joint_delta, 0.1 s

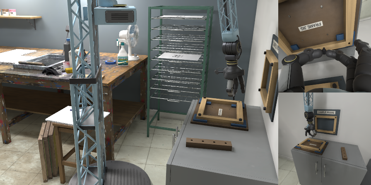R joints 7 72 7 94 -52 11 -7, 738 -32 112, 13 -5 -99, 60 80 4, 8, tips 0 -18 158, 30 95 176, 0 13 160, -30 94 176. Torso joints 863. Camera 124 -1502 641, 4 94 -33, 100 -5 0

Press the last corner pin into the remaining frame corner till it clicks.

R533543598401550622407492t500506497i500500500m500492496r500500500
